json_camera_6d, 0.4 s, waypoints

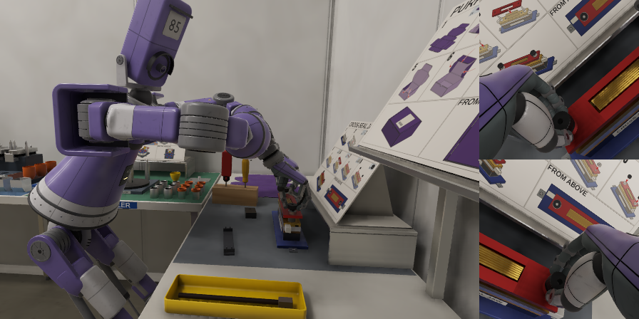R 158 136 855, -2 99 16, 99 5 -14, 20, tips 15 29 124, 24 64 125, 6 65 125, -11 43 56. L 171 105 1053, -3 99 17, -97 -7 23, 20, tips 16 -29 124, 23 -65 126, 6 -63 125, -10 -43 56. Base. Camera 382, 2 -99 -16
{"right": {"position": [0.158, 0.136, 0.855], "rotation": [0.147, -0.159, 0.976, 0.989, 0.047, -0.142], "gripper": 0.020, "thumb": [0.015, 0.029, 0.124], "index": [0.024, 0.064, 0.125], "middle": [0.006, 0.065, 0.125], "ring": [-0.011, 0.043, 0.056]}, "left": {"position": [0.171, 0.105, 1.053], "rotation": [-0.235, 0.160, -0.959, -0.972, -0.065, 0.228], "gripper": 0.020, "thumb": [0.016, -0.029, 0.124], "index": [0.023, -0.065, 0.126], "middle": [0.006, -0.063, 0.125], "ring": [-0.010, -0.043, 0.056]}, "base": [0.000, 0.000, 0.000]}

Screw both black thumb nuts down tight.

{"right": {"position": [0.158, 0.135, 0.854], "rotation": [0.669, -0.106, 0.736, 0.743, 0.120, -0.658], "gripper": 0.006, "thumb": [0.017, 0.043, 0.120], "index": [0.022, 0.058, 0.123], "middle": [0.006, 0.057, 0.122], "ring": [-0.011, 0.043, 0.056]}, "left": {"position": [0.171, 0.104, 1.052], "rotation": [-0.736, 0.090, -0.671, -0.676, -0.135, 0.724], "gripper": 0.005, "thumb": [0.016, -0.049, 0.118], "index": [0.022, -0.054, 0.123], "middle": [0.006, -0.057, 0.122], "ring": [-0.010, -0.042, 0.056]}, "base": [0.000, 0.000, 0.000]}
